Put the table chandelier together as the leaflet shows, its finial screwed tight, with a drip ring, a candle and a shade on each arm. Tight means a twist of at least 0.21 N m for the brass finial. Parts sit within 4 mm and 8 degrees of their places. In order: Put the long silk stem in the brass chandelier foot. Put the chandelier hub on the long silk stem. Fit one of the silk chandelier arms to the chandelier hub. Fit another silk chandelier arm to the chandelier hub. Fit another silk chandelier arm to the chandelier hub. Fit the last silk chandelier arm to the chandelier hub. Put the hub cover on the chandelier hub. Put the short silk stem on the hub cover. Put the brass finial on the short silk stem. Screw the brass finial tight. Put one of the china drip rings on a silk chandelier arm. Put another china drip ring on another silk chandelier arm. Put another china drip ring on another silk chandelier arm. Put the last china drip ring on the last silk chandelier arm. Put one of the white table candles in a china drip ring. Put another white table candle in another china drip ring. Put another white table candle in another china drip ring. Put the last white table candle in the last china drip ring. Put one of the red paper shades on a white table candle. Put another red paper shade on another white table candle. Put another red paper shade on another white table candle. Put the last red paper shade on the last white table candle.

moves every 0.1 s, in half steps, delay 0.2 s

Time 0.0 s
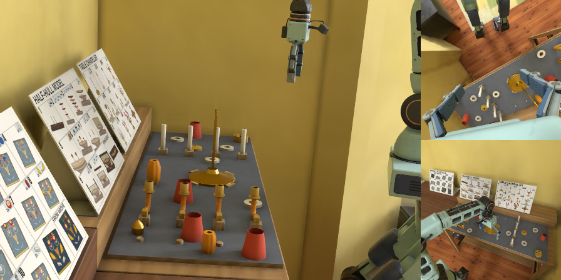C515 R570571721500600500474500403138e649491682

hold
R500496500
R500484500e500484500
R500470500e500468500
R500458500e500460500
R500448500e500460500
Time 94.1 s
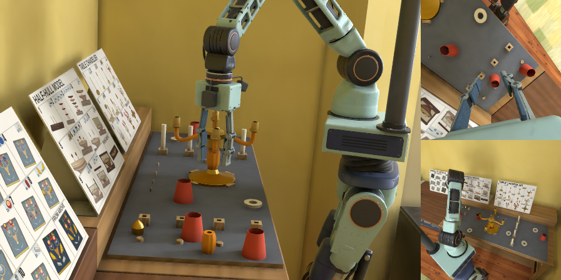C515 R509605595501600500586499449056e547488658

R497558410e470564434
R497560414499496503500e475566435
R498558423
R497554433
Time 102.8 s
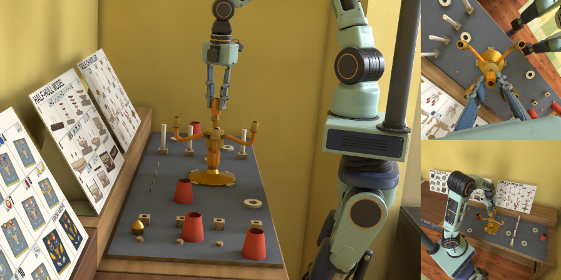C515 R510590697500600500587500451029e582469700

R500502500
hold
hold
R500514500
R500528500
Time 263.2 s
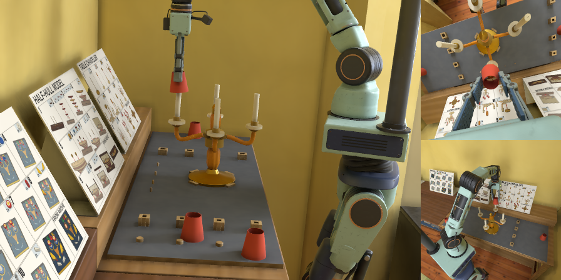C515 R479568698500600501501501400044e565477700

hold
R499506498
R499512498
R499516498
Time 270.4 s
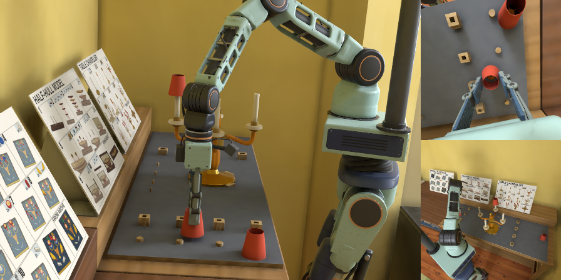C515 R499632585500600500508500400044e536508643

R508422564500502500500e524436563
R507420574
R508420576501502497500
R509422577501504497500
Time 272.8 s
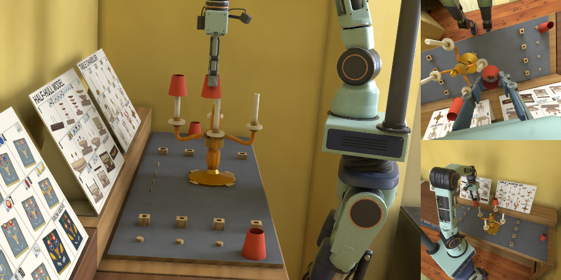C515 R505563658500600500502500400044e585464681

R509504518520500490500
R511506521525500487500e467512507
R510508520523500488500
R507506515516500492500
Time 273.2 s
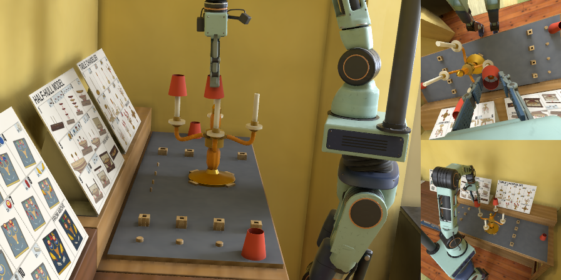C515 R507564662507599513502513401044e580466681

R505504508508500495500
R504506502503500498500
R500508500
R500508500
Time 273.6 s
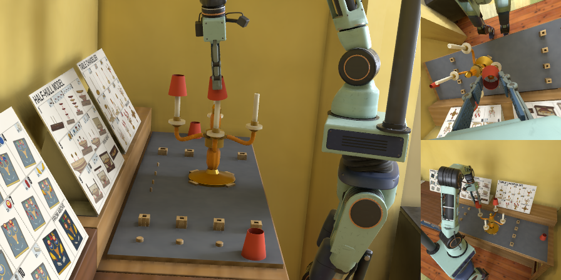C515 R508566664511597521503521402044e576467681

R503506505
R505502508498500501500
R506502510488500508500
R508502512477500512500
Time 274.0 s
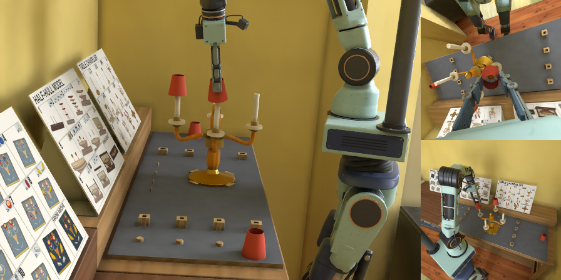C515 R509567665511597521503521402044e577467682

R509502513472500516500
R506504510474500514500
R503504505485500510500
R499500503495500503500
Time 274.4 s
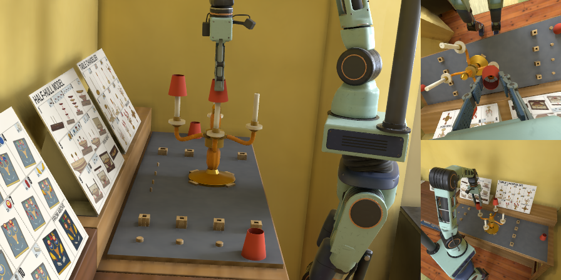C515 R510568668501600502502502400044e589463681

hold
hold
R500508500
R499514498
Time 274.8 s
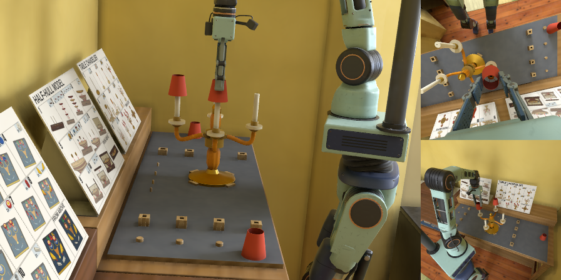C515 R510568668500600500502500400044e590463681

R499516498
R499516498
hold
hold
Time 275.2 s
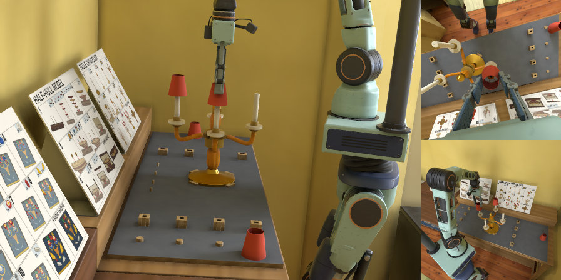C515 R510571668500600500502500400044e588463682

hold
R502504499500500500518
hold
hold
hold
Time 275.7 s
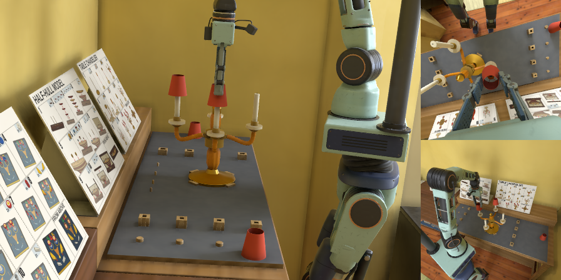C515 R510571667499600500502500400047e588463682

hold
hold
R500486500
R500470500
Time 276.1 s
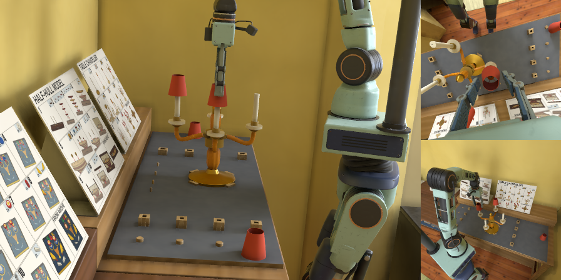C515 R510571667499600500502500400063e588463682

R502454496
R503446486500500500508
R507456455501500497500
R513474423500500496500
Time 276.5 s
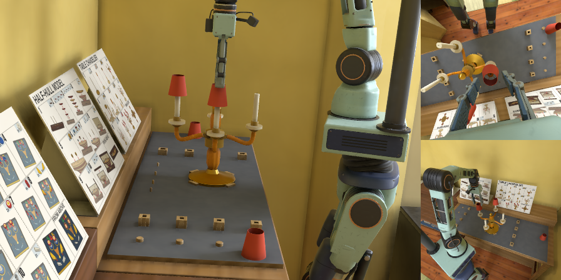C515 R511562666499600500502500400063e593462679

R518496403500498493500
R521512396501498490500
R522522393500498488500
R520528394498498489500
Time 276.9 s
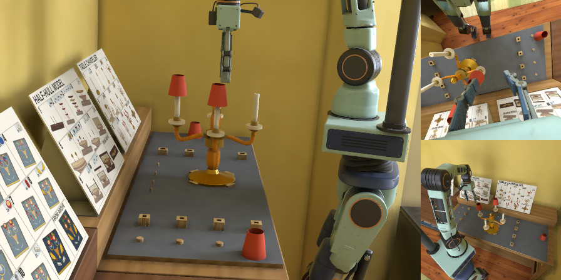C515 R515560647504600501502501400071e589463677

R521532396498498489500
R521536399500496488500e425528494
R521540399499496487500
R519544400497498488500
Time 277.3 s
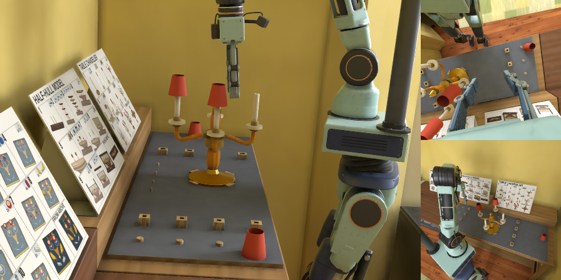C515 R520567624513599502504501400071e574468676

R520548402498498489500
R520552404499498491500
R520556404498498489500
R518558410498498489500
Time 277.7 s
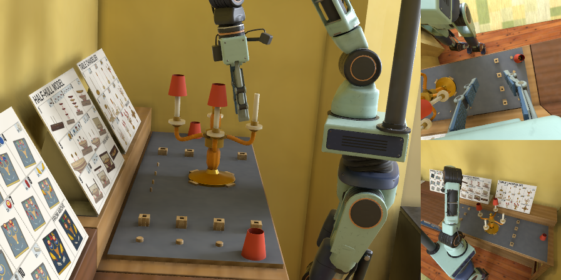C515 R525577602522597502506501400071e558477667

R518564413498498489500
R517570415498498489500
R516574421499498491500
R515580426499496491500e457578440
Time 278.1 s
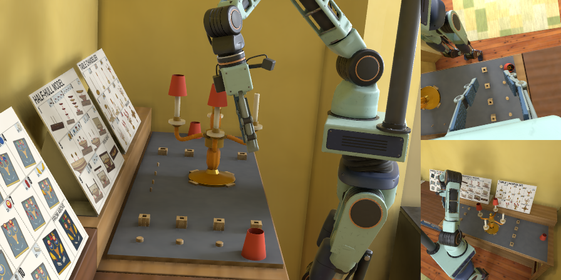C515 R530594581532595503508501400071e546491652

R511586436499498491500
R509592447499498491500
R507592460498498494500
R504586473498500497500
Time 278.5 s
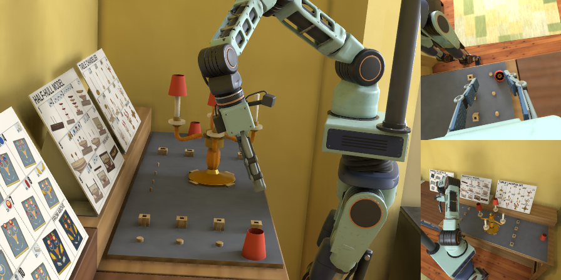C515 R533610568539592505510501401071e538509638

R500564488
R498540497497500499500
R499516498
hold
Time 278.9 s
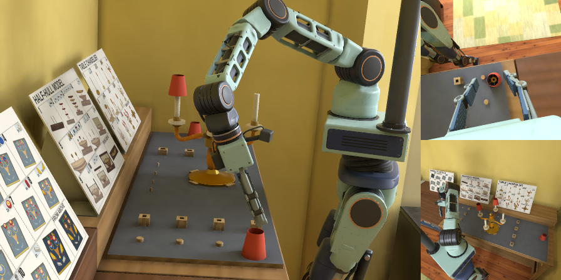C515 R534625565541591505511501401071e535520633

hold
hold
hold
R498512501
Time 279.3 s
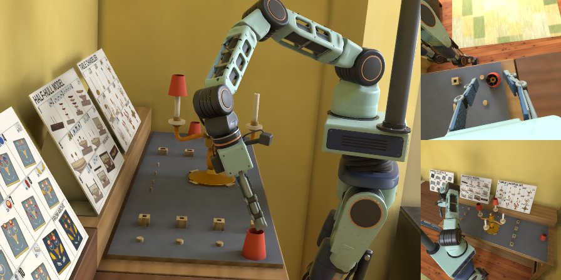C515 R534625564541591504511500401071e535520633

R498526501
R500540500
R500548500
R501544502
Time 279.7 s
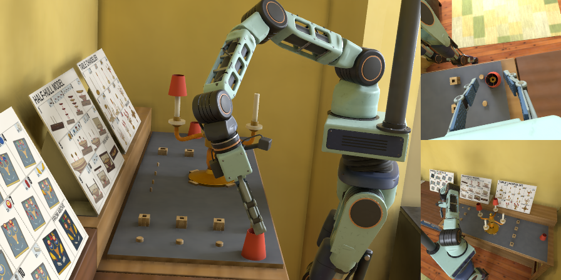C515 R534630565541591505511500401071e535523632

R501530502
R500516500499500503500
hold
hold
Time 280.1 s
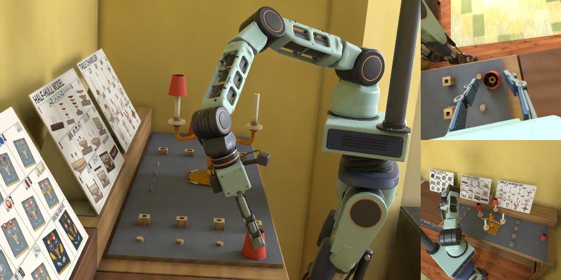C515 R534638565540591504511500401071e534527631

R500498500500500500472
hold
R500500500
hold
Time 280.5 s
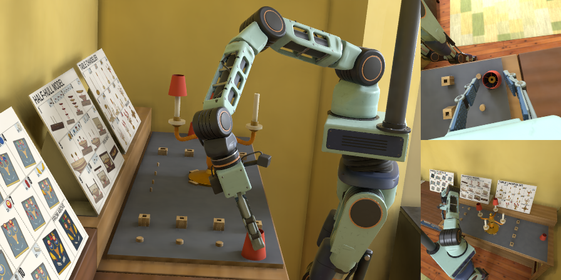C515 R534638565540592504511500401058e534527631

hold
hold
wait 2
R500488500e497498507
R499474503
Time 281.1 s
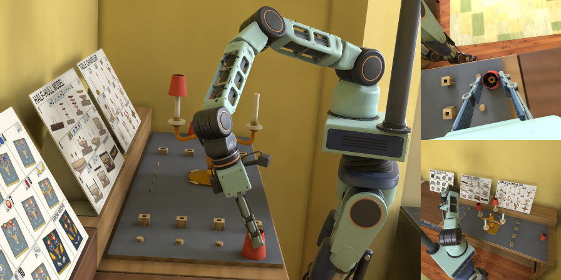C515 R534638565540592504511500401045e534527631

R500456514
R499442529
R498432553
R500432571
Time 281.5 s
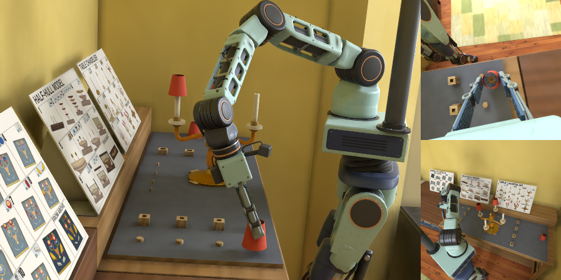C515 R534629568540592504511500401045e534520635

R500434581501502497500
R498436587501502497500
R499440591501502497500e516438577
R501444590502502499500e520444575
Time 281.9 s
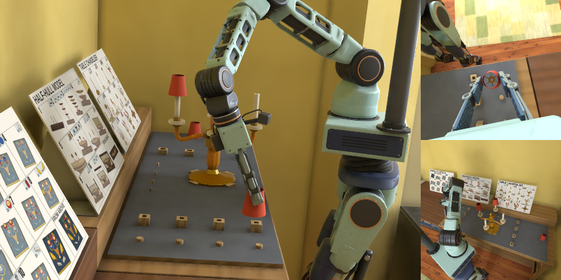C515 R533614585540592503510499400045e536503651

R500446593502502499500
R499446591501502497500
R499446591
R500448593502502499500
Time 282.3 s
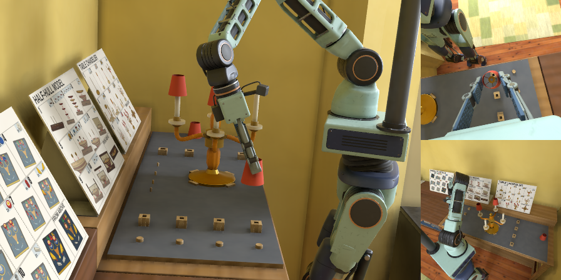C515 R532601608540592502507499400045e543490667

R500450593
R498452594502502496500
R499452595
R499452595501502497500e554468544
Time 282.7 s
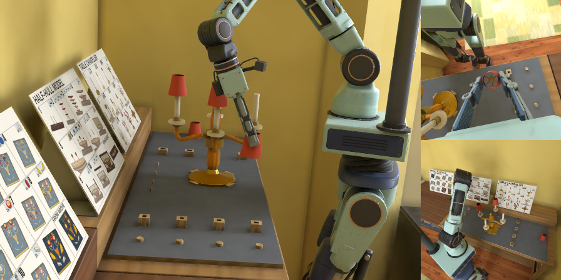C515 R532591626540592502506499400045e554480679

R498452594e555470538
R498454596502502499500e554472529
R498456596
R499456595502502499500
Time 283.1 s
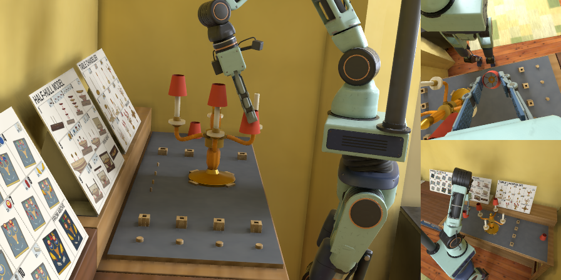C515 R531581647540592501504499400045e567472688

R499456595502502499500
R500458597502502499500
R499460598
R499462598
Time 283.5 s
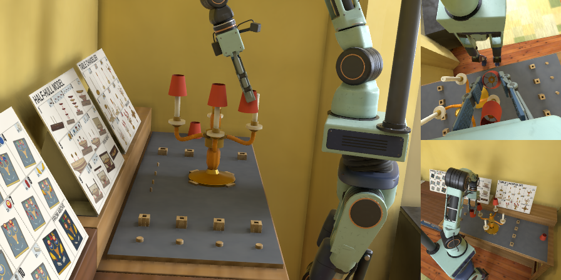C515 R531571668540592500502499400045e578468691

R499468591502502499500
R500476581
R499490558
R498500534
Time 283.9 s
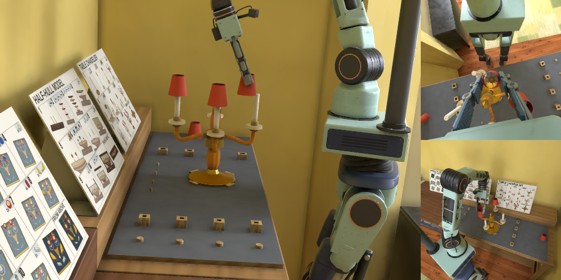C515 R530564688540592499501499400045e583466693

R500502514
hold
R500500500502500499500
hold
